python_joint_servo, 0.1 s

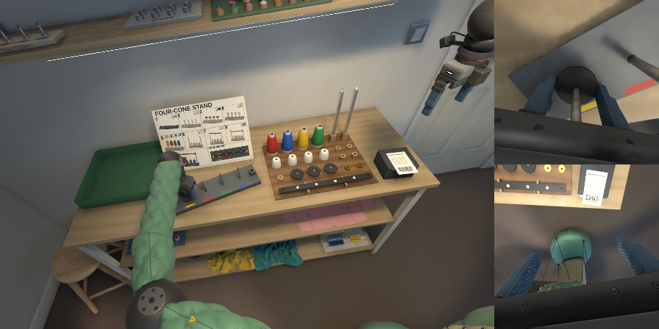R joints 148 49 -119 118 -51 90 -121, 580 -210 424, 0 0 -100, 0 -100 0, 110. L joints 96 51 -107 67 98 -80 -28, 931 554 38, 0 0 -100, -68 -74 0, 56. Torso joints 573. Base. Camera 271 464 855, 64 -19 -75, -39 -91 -11
right.servo_j([2.578, 0.850, -2.080, 2.060, -0.894, 1.565, -2.103])
right.gripper.move(0.110)
left.servo_j([1.681, 0.894, -1.864, 1.173, 1.711, -1.402, -0.484])
left.gripper.move(0.056)
torso.move(0.573)
base.move(0.000, 0.000, 0.000)

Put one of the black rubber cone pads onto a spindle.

left.servo_j([1.675, 0.892, -1.863, 1.170, 1.711, -1.399, -0.485])
left.gripper.move(0.047)
